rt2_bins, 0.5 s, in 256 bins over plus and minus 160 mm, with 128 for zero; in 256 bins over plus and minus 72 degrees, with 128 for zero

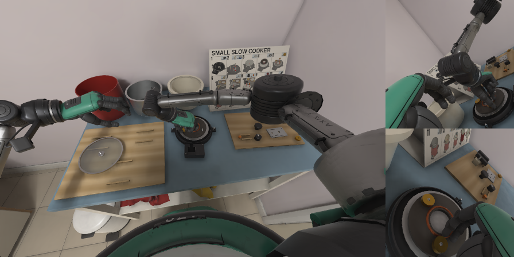R 458 -41 51, 1 0 -100, 15 -99 0, 25, tips 15 28 124, 24 68 125, 7 67 125, -10 40 64, -21 39 57. L 426 175 197, 20 -55 -81, -27 77 -58, 46, tips 15 -16 125, 24 -77 125, 6 -77 125, -10 -40 66, -21 -39 60. Base. Head -9 48. Camera 103 -12 512, 61 -10 -79, -16 -99 1

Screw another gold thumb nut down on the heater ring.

0 128 126 128 128 129 233 178 128 129 128 128 127 128 128 128 128 128 128 128 128 128 129 128 128 128 128 128 128 133 128 128 128 128 128 128 128 128 128 128 128 128 128 128 128 128 128 128 128 128
